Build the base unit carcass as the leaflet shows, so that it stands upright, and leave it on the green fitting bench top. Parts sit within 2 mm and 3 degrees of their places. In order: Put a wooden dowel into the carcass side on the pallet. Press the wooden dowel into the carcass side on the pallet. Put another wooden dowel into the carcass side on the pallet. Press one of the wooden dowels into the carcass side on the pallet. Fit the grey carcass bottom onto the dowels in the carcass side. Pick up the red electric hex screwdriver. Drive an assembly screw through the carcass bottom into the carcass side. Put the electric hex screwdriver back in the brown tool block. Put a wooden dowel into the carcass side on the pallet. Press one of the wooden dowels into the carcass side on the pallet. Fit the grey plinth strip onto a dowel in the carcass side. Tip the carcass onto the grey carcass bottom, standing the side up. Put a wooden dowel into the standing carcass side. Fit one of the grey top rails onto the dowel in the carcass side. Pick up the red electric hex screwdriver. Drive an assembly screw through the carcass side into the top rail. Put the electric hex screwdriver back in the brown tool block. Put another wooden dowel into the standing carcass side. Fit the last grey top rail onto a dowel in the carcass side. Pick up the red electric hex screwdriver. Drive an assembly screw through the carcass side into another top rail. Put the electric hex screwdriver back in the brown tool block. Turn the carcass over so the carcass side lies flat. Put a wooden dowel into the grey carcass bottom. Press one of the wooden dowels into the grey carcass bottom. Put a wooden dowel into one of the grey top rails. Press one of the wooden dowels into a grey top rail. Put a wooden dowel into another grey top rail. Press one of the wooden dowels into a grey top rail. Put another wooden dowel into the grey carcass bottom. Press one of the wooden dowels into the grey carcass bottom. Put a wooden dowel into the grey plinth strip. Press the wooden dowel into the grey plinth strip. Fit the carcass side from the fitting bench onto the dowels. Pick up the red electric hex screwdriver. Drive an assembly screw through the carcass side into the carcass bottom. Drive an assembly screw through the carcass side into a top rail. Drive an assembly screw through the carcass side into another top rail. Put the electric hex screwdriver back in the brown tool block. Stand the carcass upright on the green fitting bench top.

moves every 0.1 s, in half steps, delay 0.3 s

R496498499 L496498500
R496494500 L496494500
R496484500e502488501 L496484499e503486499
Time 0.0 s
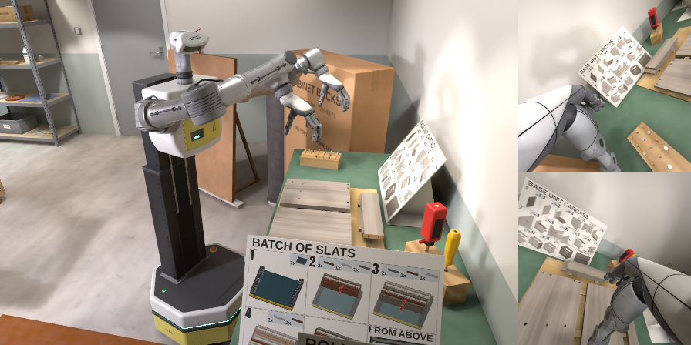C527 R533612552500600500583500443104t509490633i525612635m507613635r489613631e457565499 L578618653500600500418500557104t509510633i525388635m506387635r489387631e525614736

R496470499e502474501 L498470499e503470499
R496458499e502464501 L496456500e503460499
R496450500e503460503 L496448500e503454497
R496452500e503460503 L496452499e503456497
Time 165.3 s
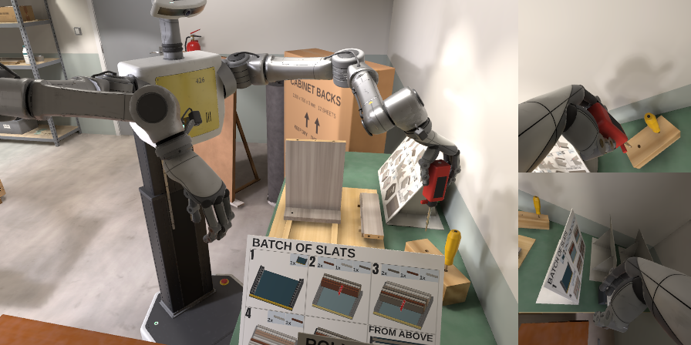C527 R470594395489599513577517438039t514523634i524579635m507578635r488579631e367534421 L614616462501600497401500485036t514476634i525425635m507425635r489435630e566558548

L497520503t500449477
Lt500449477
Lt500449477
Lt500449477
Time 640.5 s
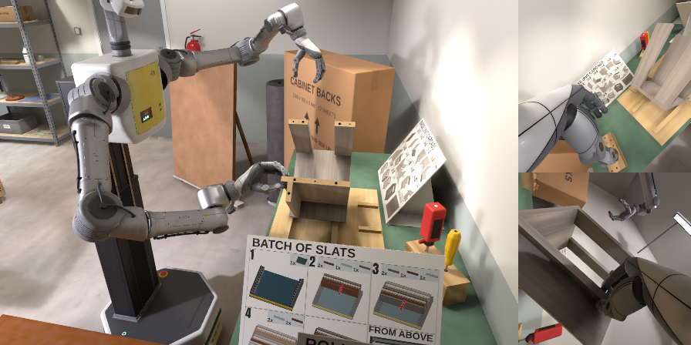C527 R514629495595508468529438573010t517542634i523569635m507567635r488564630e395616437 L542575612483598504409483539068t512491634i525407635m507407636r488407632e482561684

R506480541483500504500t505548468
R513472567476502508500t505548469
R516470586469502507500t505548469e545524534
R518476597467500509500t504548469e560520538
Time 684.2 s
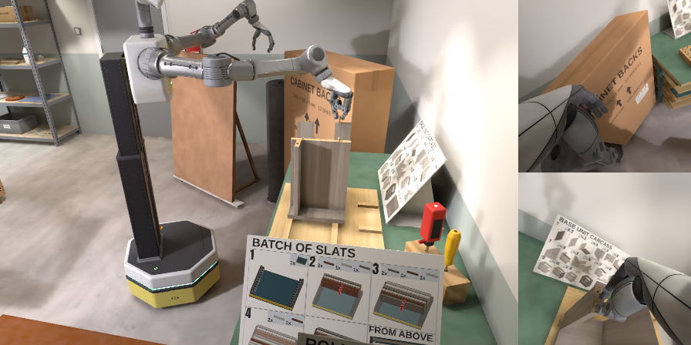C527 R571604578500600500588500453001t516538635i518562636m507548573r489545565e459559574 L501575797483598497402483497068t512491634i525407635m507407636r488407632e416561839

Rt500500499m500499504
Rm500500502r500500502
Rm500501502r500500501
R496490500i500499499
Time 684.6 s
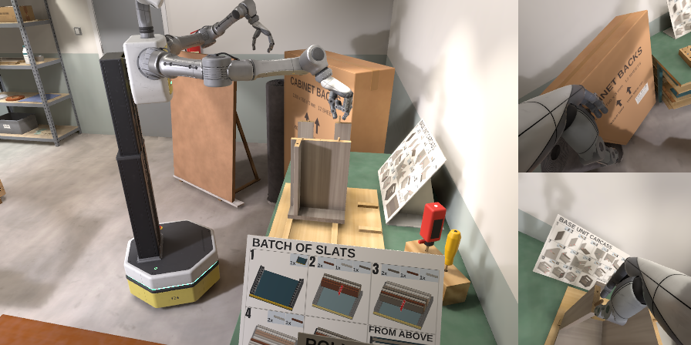C527 R571604578500600500588500453007t516534635i517567636m507547577r489543569e459559574 L501575797483598497402483497068t512491634i525407635m507407636r488407632e416561839

R496484500r500500501
R497476501
R495474502
R486484509
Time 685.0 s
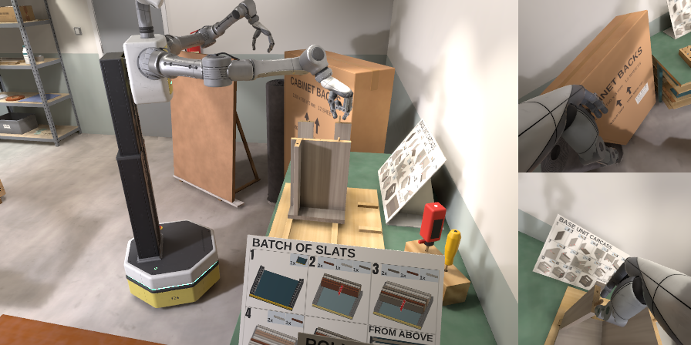C527 R571603578500600500588500453007t516534634i517567635m507547580r489543571e459558574 L501575797483598497402483497068t512491634i525407635m507407636r488407632e416561839

R477496515
R481502510
R492504503e505500504
R497508503e506502507
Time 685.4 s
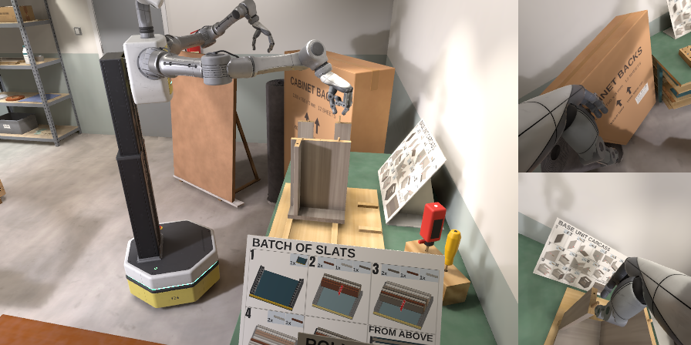C527 R570600579500600500588500453007t516534634i517566635m507548580r489544571e458557573 L501575797483598497402483497068t512491634i525407635m507407636r488407632e416561839

R497512503e508504507
R497516501
R497522501
R496528500i500501501
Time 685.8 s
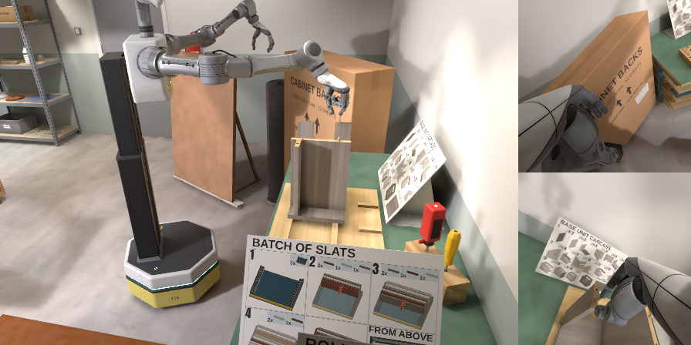C527 R568601580500600500588500453007t516534634i517566635m507548580r489544571e457556572 L501575797483598497402483497068t512491634i525407635m507407636r488407632e416562838

R496534500
R497542501
R497548501i499501501
R498552499i499502501
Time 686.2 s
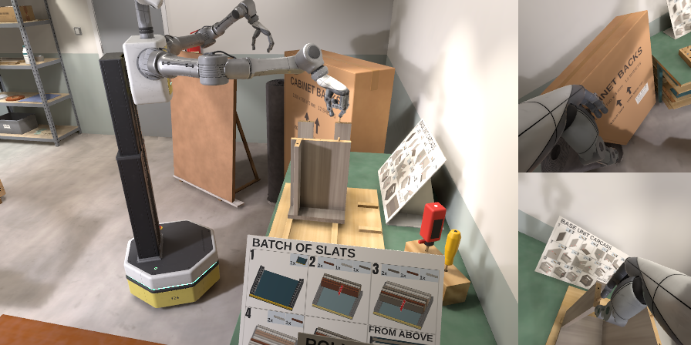C527 R568603580502600500588498453007t516534634i517566635m507548580r489544571e457558572 L501574798483598497402483497068t512491634i525407635m507407636r488407632e416562838

R498558499
Ri499503502
R496552500
hold
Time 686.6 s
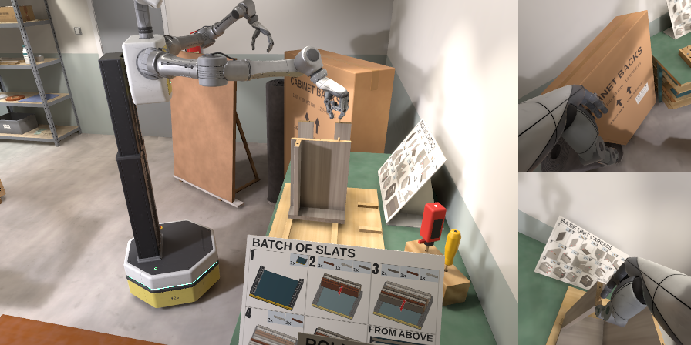C527 R568605580503600499588497453006t516534634i517565634m507548580r489544571e457559572 L500575798483599497401483497068t512491634i525407635m507407636r488407632e416562838

Ri499504502
Ri499505502
hold
R496546500i499506502
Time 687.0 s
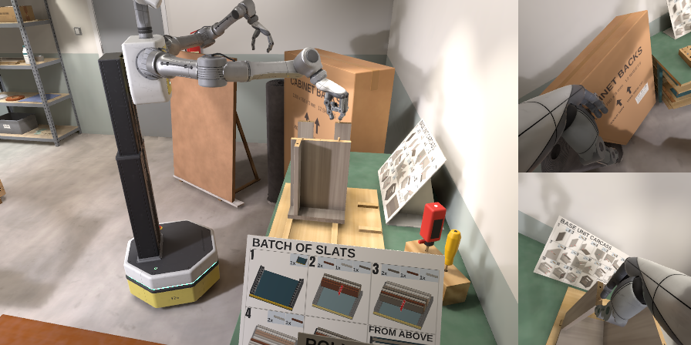C527 R568605580504600499588496453006t516534634i517565635m507548580r489544571e457559572 L500575798483599496401483497068t512491634i525407635m507407636r488407632e417562838

R497522501
R497494501i499506502
R502478511502496505500
R505474526501492503500
R505508549501484503500i500498499
R507550565500480500500i501496499
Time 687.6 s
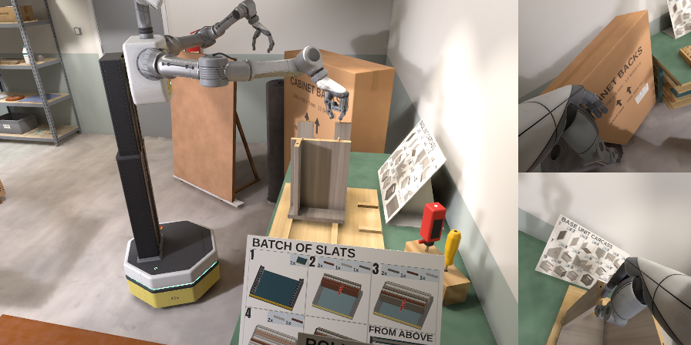C527 R569604581501600500589499454009t516534634i516570637m507548580r489544571e457558573 L502575797483598497402483497068t512491634i525407635m507407636r488407632e416562838

R513576572500478500500e528536528
R519584572500478500500
R520582570501478498500
R517582571501476498500
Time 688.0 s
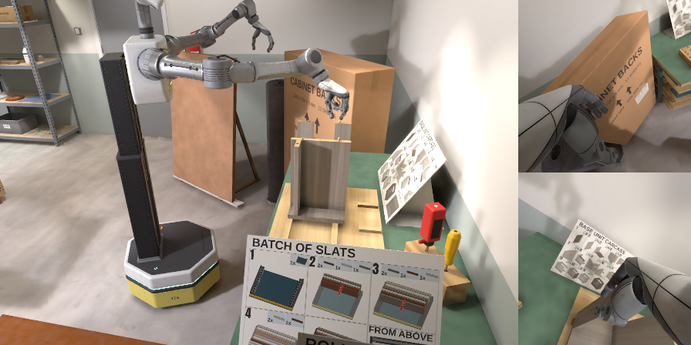C527 R571613594500600500594500467007t516534634i517567636m507548580r489544571e461562576 L501574798483598497401483497068t512491634i525407635m507407636r488407632e416561839

R515578572501478498500
R513580572501478498500
R513580572501478498500
R516580570500478500500e530546561
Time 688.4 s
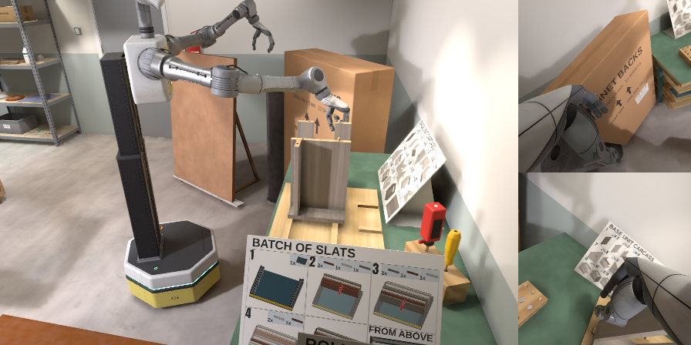C527 R576631610500600500599500483007t516534634i517567636m507548580r489544571e466572584 L501575797483598497402483497068t512491634i525407635m507407636r488407632e416561838

R518580569500478500500e529546569
R516578569501478498500e528544571
R511574554501482498500
R506564534501488498500
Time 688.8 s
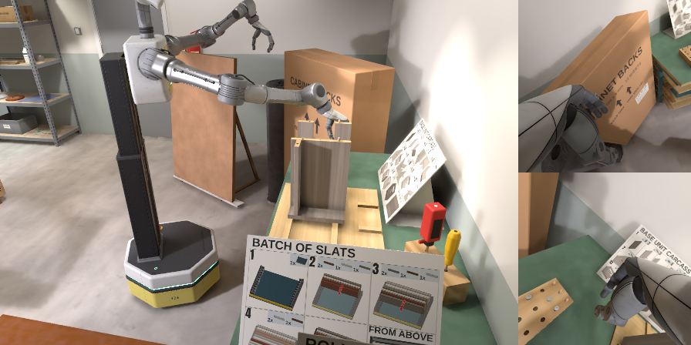C527 R580649625499600500600501500007t516534634i517567636m507548580r489544571e472582595 L501575798483598497402483497068t512491634i525407635m507407636r488407632e416561838

R502552518
R498538506
R496520500499500497500
hold
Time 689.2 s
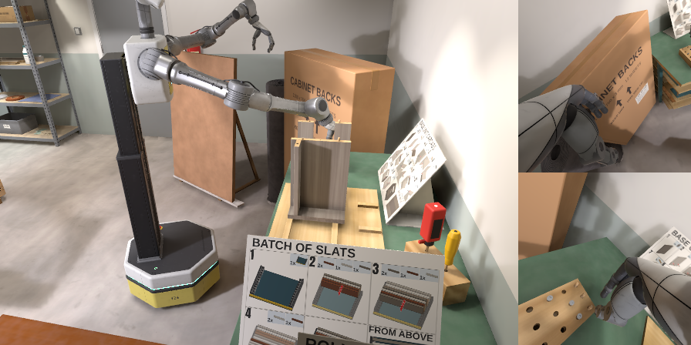C527 R583664634499600500599501510007t516534634i517567636m507548580r489544571e475590606 L501575798483598497402483497068t512491634i525407635m507407636r488407632e416561839

hold
R496498500
hold
hold
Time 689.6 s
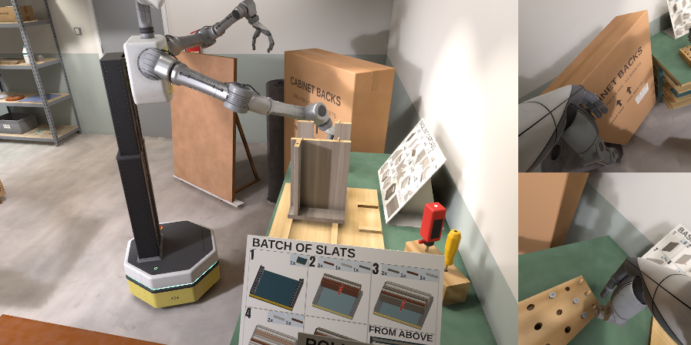C527 R583667634500600500599500510007t516534634i517567636m507548580r489544571e475592607 L501575798483598497402483497068t512491634i525407635m507407636r488407632e416561839

hold
R494496498
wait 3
R494510500
R492520499
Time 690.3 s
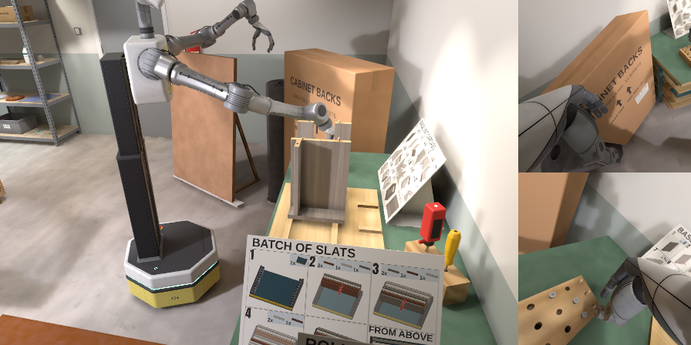C527 R583667634500600500599500510007t516534634i517567636m507548580r489544571e475592607 L501575798483598497402483497068t512491634i525407635m507407636r488407632e416561839

R492520499
R493514502
R496508500
hold
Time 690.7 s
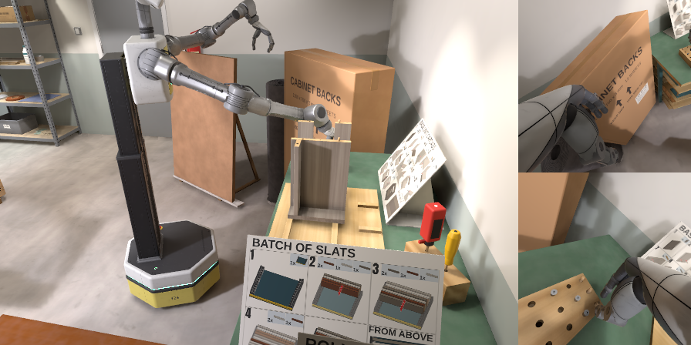C527 R582670634500600500599500510007t516534634i517567636m507548580r489544571e474594608 L501575798483598497402483497068t512491634i525407635m507407636r488407632e416561839

hold
Ri499501499
hold
hold
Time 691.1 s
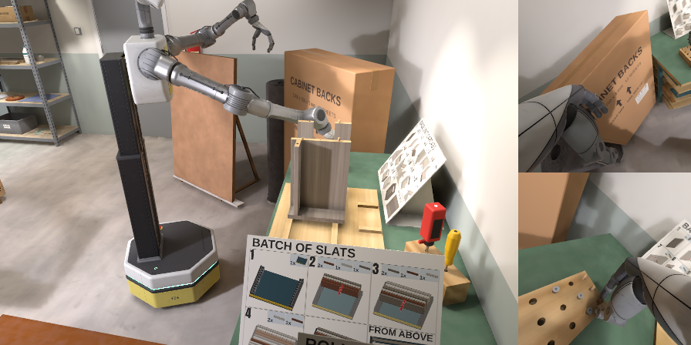C527 R582672634500600500599500510007t516534634i517566636m507548580r489544571e474595608 L501575798483598497402483497068t512491634i525407635m507407636r488407632e416561839

R496500500
Rt500505499i500496499r500500499
Rt501514496i502487496m500499497r500500497
Rt502522492i504479492
Rt501518493m500500496r500500497
